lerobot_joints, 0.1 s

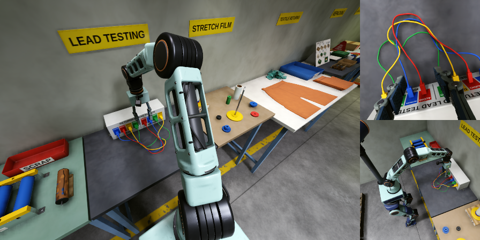R joints 22 38 27 84 -20 62 11, 587 -46 162, 0 -1 -100, 4 100 -1, 58. Torso joints 380. Base. Camera -10 90 682, 62 -40 -68, -54 -84 0
{"j1.pos": 22.4, "j2.pos": 38.5, "j3.pos": 27.2, "j4.pos": 84.1, "j5.pos": -19.6, "j6.pos": 62.1, "j7.pos": 11.3, "grip.pos": 42, "t1.pos": 379.9, "forward.pos": 0.0, "left.pos": 0.0, "turn_left.pos": 0.0}

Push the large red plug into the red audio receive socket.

{"j1.pos": 23.8, "j2.pos": 32.7, "j3.pos": 28.1, "j4.pos": 89.1, "j5.pos": -17.1, "j6.pos": 63.0, "j7.pos": 10.8, "grip.pos": 71, "t1.pos": 380.5, "forward.pos": 0.1, "left.pos": 0.0, "turn_left.pos": 0.0}
